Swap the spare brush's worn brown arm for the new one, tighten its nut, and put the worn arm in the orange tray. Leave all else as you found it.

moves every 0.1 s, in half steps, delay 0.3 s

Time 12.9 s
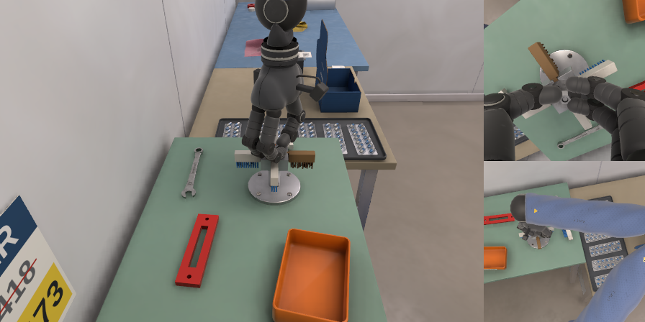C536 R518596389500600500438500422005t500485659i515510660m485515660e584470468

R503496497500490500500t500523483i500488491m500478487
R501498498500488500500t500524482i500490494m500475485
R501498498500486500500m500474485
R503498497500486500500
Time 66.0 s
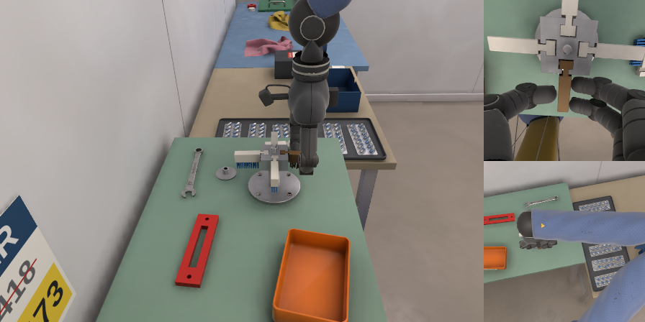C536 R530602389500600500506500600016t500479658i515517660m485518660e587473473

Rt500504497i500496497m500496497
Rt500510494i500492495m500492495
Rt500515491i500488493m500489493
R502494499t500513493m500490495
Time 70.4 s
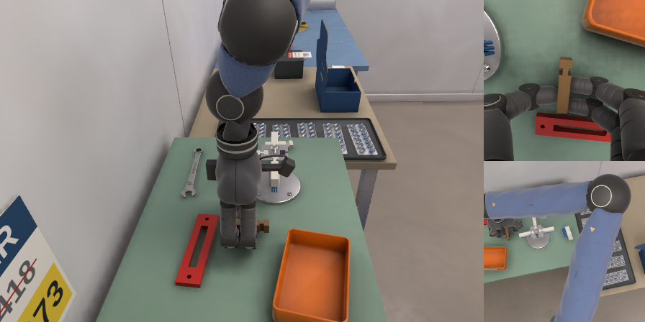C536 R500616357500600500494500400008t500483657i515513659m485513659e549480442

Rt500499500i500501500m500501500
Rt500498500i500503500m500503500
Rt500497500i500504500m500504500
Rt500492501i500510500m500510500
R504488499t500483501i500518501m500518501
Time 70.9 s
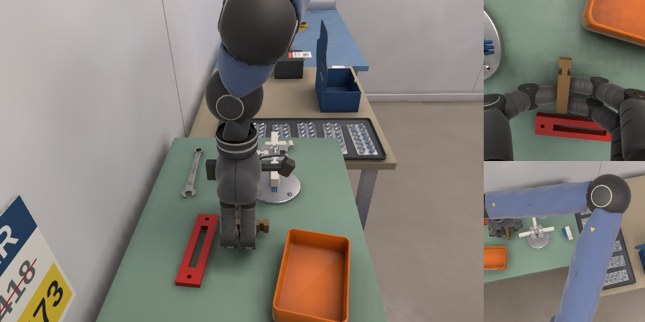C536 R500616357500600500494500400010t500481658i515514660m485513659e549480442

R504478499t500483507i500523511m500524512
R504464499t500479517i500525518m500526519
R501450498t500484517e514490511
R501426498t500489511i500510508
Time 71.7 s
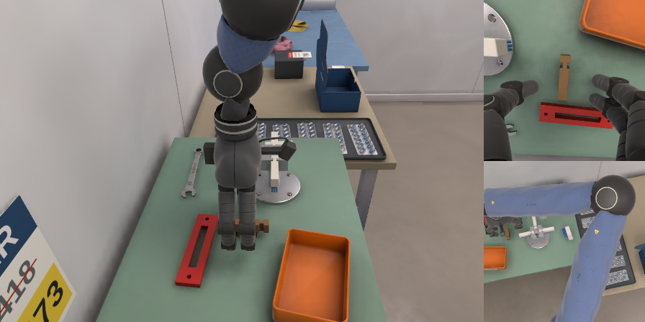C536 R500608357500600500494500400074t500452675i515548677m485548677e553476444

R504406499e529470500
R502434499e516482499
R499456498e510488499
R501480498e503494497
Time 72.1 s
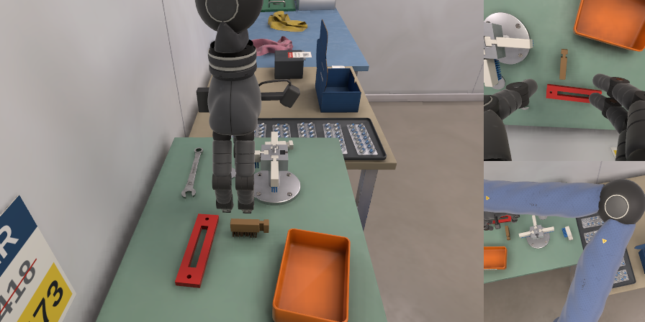C536 R500584357499600500494500400078t500449677i515550678m485549678e563466444

R503492497500500500500
hold
hold
R502496499 B500501500
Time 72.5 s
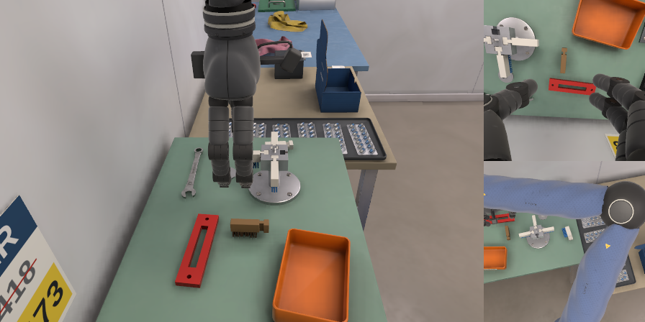C536 R500574357500600500494500400078t500449677i515550678m485549678e566462443

B500509500
B500524500
B500539501
B500547501
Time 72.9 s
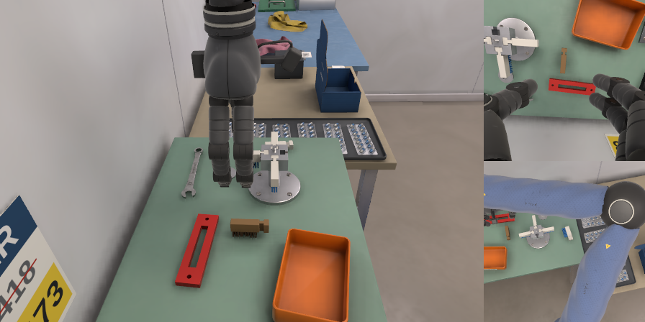C536 R500574357500600500494500400078t500449677i515550678m485549678e566462443

B500548501
B500540500
B500525500
hold
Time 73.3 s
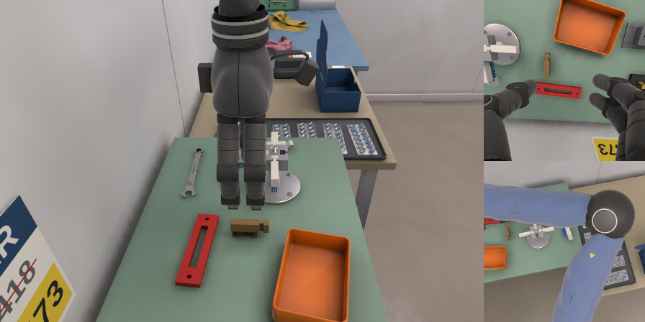C536 R503574346500600500494500400078t500449677i515550678m485549678e570462429

hold
hold
hold
hold
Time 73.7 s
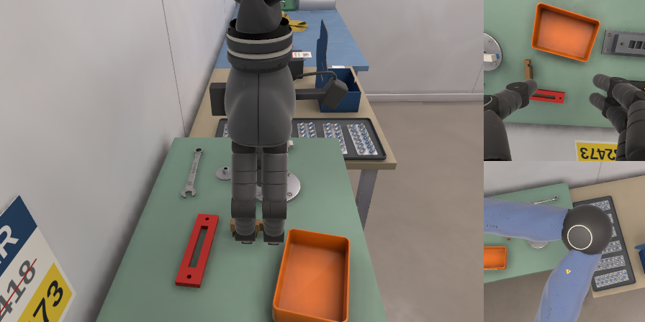C536 R507574332500600500494500400078t500449677i515550678m485549678e573463419

hold
hold
hold
R504498507498504499500
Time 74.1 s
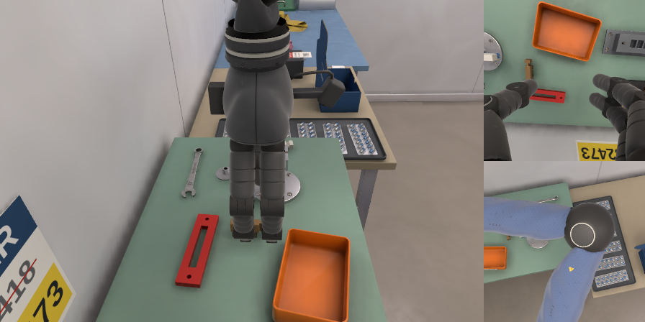C536 R507574332500600500494500400078t500449677i515550678m485549678e573462419

R506498519496508495500
R509504545493518490500
R512512569489528483500
R514522598484538473500e524560587
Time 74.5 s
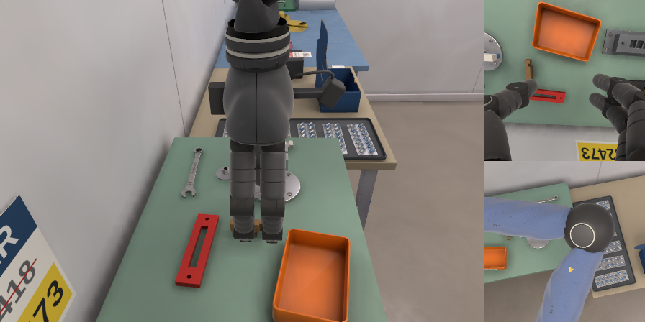C536 R507574333500600500494500400078t500449677i515550678m485549678e573463420

R518530618484544467500e533554584
R518534626485548463500e539536568
R520534623487548462500e539518549
R521530627486548467500e544530558
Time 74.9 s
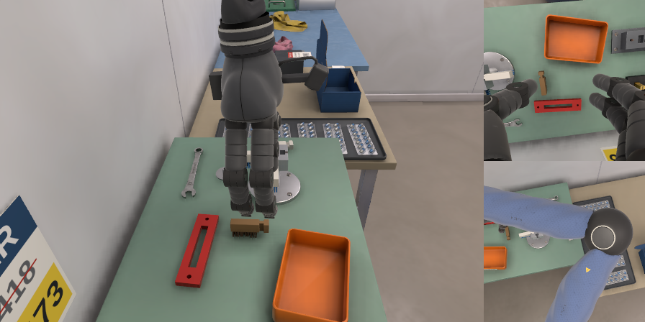C536 R509576344509599493478495403078t500449677i515550678m485549678e577471433

R523526627486548473500e553546572
R521518606484540482500e558548570
R516512583485532492500e558554568
R515506564486526496500
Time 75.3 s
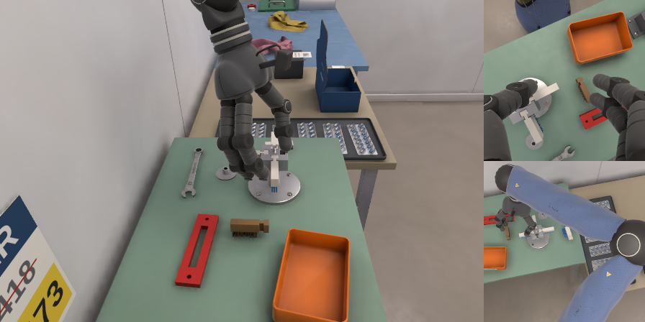C536 R513584373530591472441494420078t500449677i515550678m485549678e587478448

R514504561487526498500
R512506555487522498500
R511506545487518498500e540558543
R509506539487516498500e536538529
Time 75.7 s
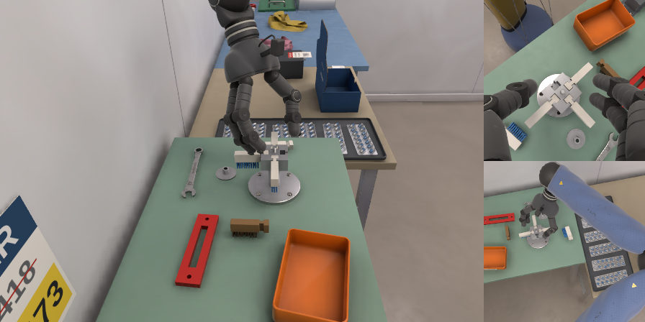C536 R516587392527584453421491439078t500449677i515550678m485549678e600491464

R509506537489516497500e540524524
R511506538489516499500e542522521
R511506538487516500500e544520521
R511512545485518498500e542514517
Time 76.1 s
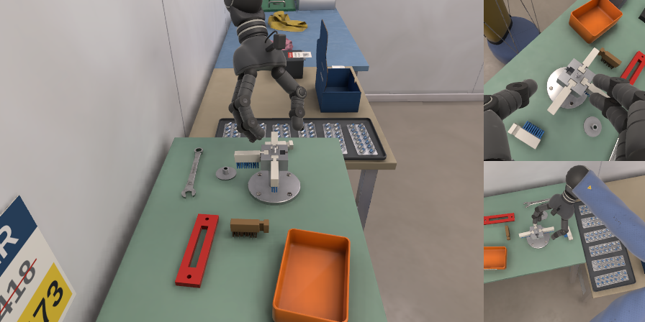C536 R517589402521578440413487453078t500449677i515550678m485549678e611505475

R511522551484520494500e544512516
R512530555482520495500e544510514
R514532554480520495500e543510512
R514542554479520494500e537514512
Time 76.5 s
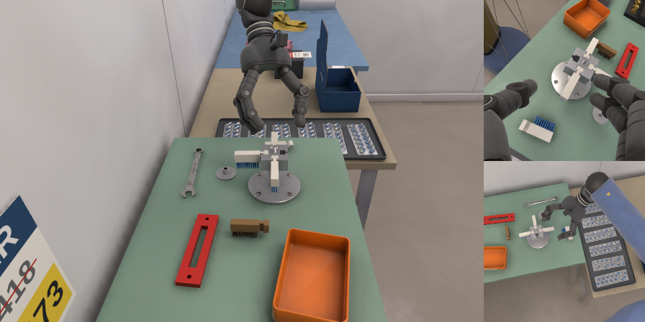C536 R519591411514571431408484465078t500449677i515550678m485549678e622510480

R513552552479518494500e526520511
R509546539486514494500
R507530523493508498500
R504510507498504501500
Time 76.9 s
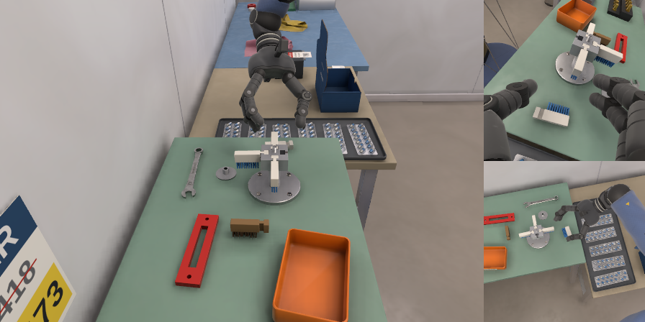C536 R521598422506560420403485482078t500449677i515550678m485549678e631512483

R504500499
R503496497500500500500
hold
hold
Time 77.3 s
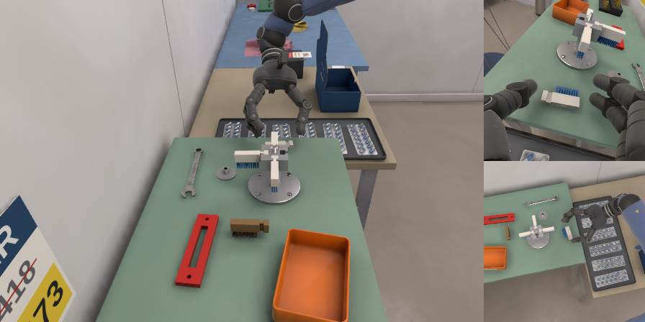C536 R522605428502553415402486489078t500449677i515550678m485549678e634516485

R501502496
R502508493
R502516493500498500500
R502520493
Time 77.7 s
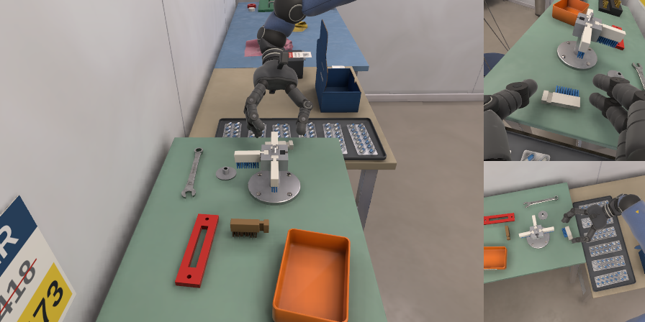C536 R522605428502553415402486490078t500449677i515550678m485549678e635516485

R502522493
R503520497
R504516499
R502514499
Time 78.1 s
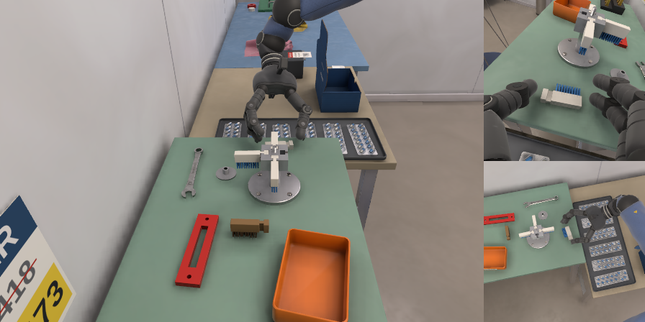C536 R522609427502553415402486489078t500449677i515550678m485549678e633518485

R501508498
R501510498
Rt500499500
hold
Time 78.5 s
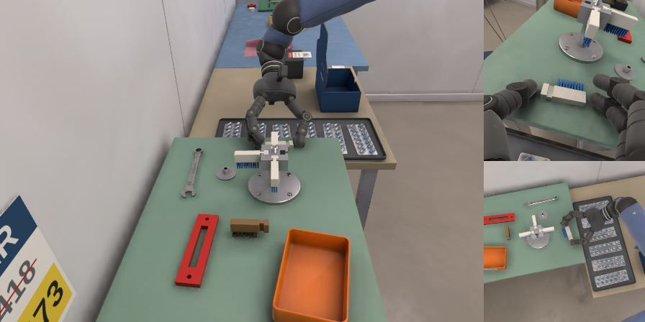C536 R522613427503553415402486489078t500449677i515550678m485549678e632519485

hold
R502502499m500501500
R502496499
Rt500498501
R501496498
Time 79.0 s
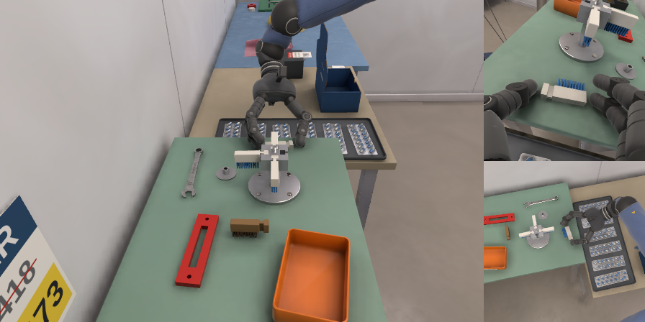C536 R522613427503553415401488489077t500450676i515550678m485549678e631520485

hold
hold
Rt500499500m500489500
Rt500512499
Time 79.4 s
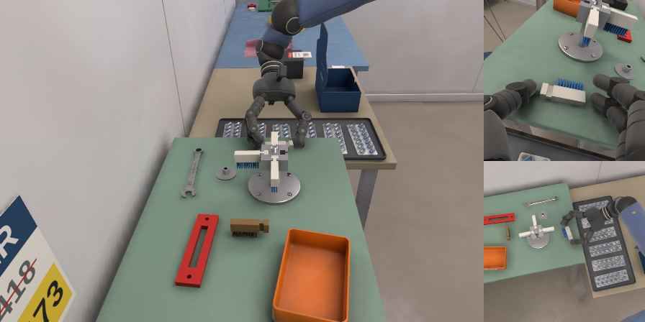C536 R522613427503553415401487489078t500449677i515550678m485550678e631519485

Rt500516499m500489500
Rm500490500
Rt500509499m500490500
hold
hold
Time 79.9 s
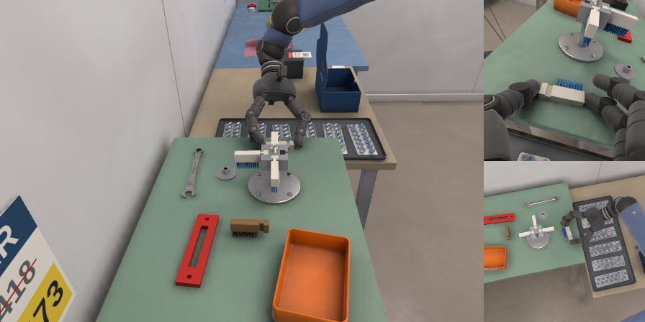C536 R522613427503553415402487489070t500454677i515550678m485541678e632519485

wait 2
R504492499
R504486499
R503476497504498505500
R507468496508494514500
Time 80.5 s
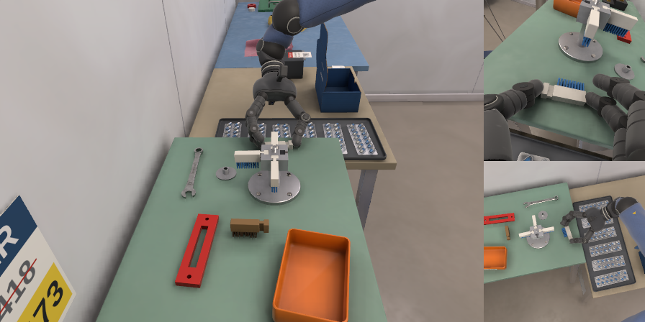C536 R522613427502553415402486489065t500458677i515550678m485542679e632519485

R513462496516490527500
R517462495523486537500
R521466494532480545500
R525472493538474551500e548410471
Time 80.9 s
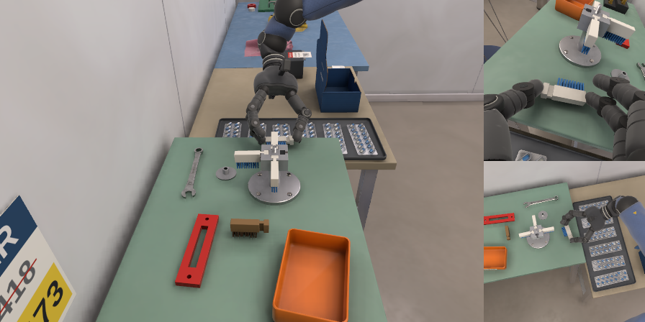C536 R522608427501556417403480485065t500458677i515550678m485542679e634516484

R526476495541470555500e550406464
R525478493542470552500
R525482493545468547500
R527484492547466547500
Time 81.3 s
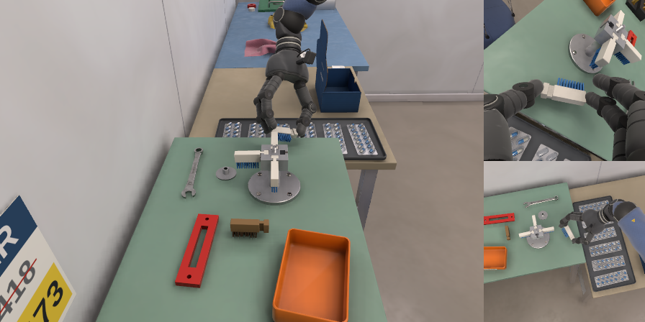C536 R526603426491573432419455463065t500458677i515550678m485542679e644500480

R527488492548464542500
R527494492551464539500
R524498491553464537500
R524502491553462532500
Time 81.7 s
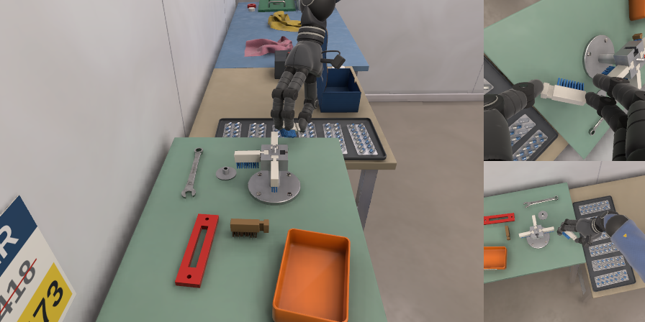C536 R531601425477586455449450430065t500458677i515550678m485542679e654482472

R527504492555462530500
R524508491554462526500e516496497
R522516491547468519500e505518515
R517528493539476513500
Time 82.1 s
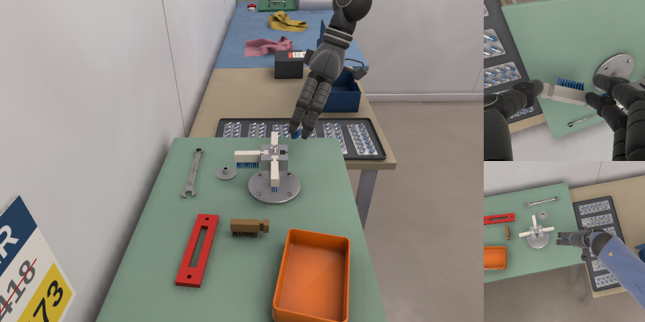C536 R535601424463591481483473405065t500458677i515550678m485542679e660469463

R511534495526486509500
R505534496514492506500
R504526499
R504516499
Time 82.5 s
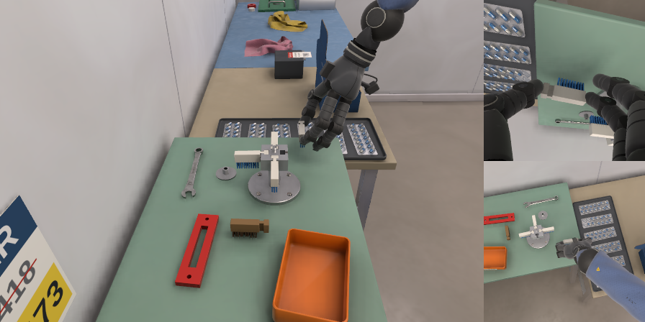C536 R539606424453588500506504400065t500458677i515550678m485542679e661468462

R503508497
hold
R502504499
Ri500503501
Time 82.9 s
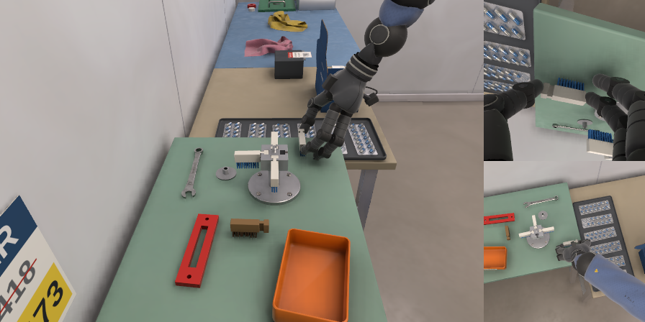C536 R539611424451587502508507401065t500458677i515549678m485542679e658471465

R502504499
hold
Rt500505499i500502500m500492499
R502504499504500499500t500502500i500501500m500497500
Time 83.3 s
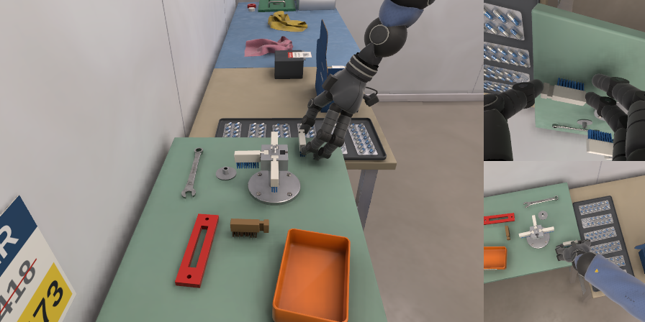C536 R539611423451587502508506401065t500458677i515549677m485542679e658471465

Rt500499500i500501501m500501500
Rt500498500i500502501m500502500
Rt500497500i500504501m500503500
Rt500496500i500506501m500504500
Rt500493500m500506499
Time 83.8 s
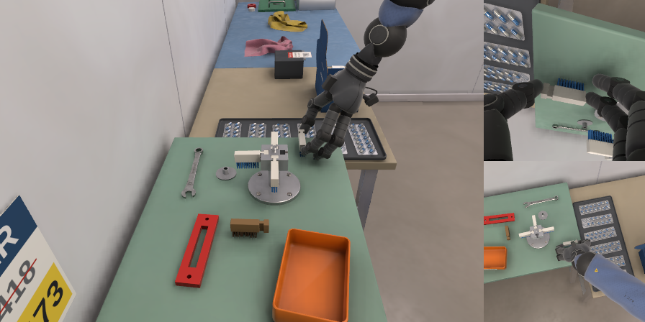C536 R539611423451587502508507401066t500458677i515549677m485543680e657471465

Rt500493500i500506501m500506499
Rt500494500m500505499
R503498497t500496500i500507502
R503490497t500497500
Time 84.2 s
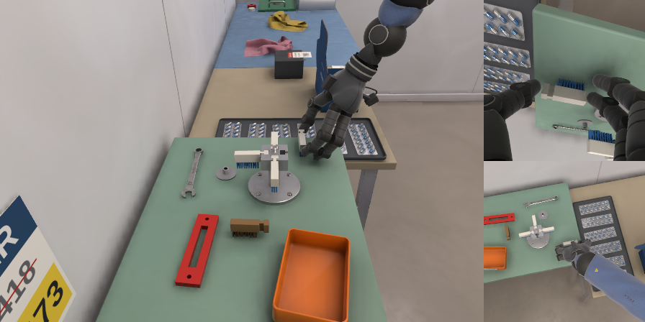C536 R539611424451587502508507401073t500453677i515550677m485547679e657471465

R501478498i500507502m500501500
R499466498i500502501
R501468498i500498500
R503476497i500496499
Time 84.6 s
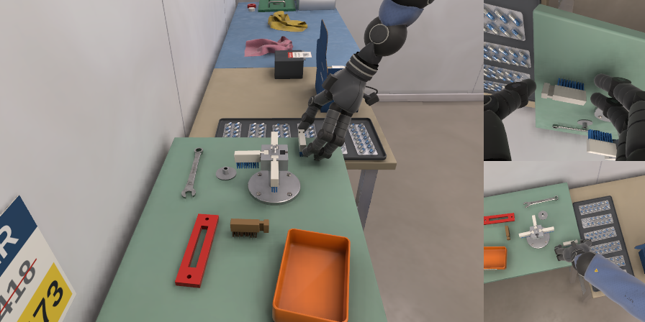C536 R539611424452588502508507401083t500447677i515554679m485552678e658471464

hold
hold
hold
hold
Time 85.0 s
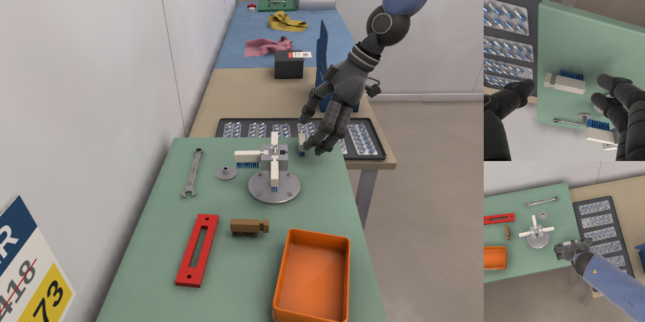C536 R539605423452587503508508401085t500446677i515555679m485552679e660468462

R499494498501494498500t500504500i500496500m500496500
R499490496505484494500t500511492i500488492m500488490
R494488495509470489500t500512490i500488491
R491486492511456482500t500511487i500488485m500488484e469484488
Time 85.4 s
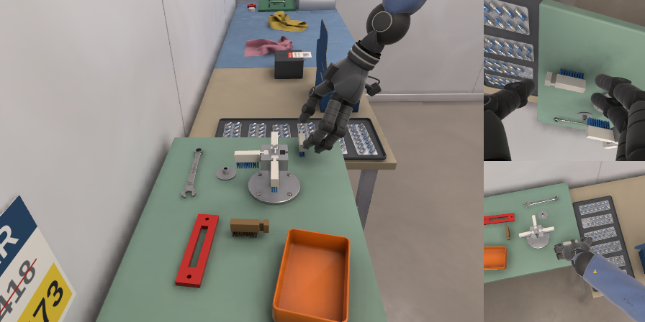C536 R539605423452587503508508401084t500446677i515553678m485552679e660467462

R489488491514440477500t500512488i500489488m500489489e454480484
R487488491515428475500i500489491m500489492e441480482
R486492489517422474500t500506495i500490496m500490497e436508502
R489494491518422476500t500503498m500494499e431514506
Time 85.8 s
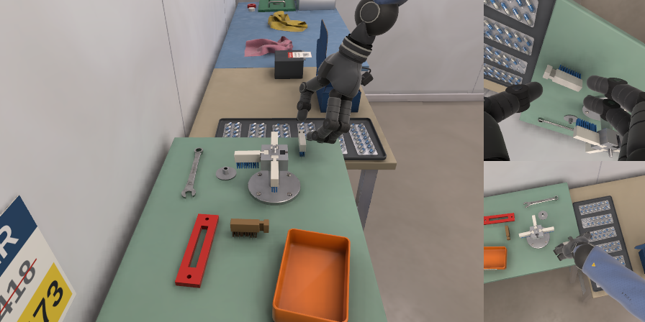C536 R538603422461592498534512407054t500460665i515537666m485537665e657465460

R492498494518420476500t500502500i500495500m500496500e419496486
R494498493518422478500t500503500e415502488
R495502491517430480500t500504500e422506490
R498504494511442482500t500493503
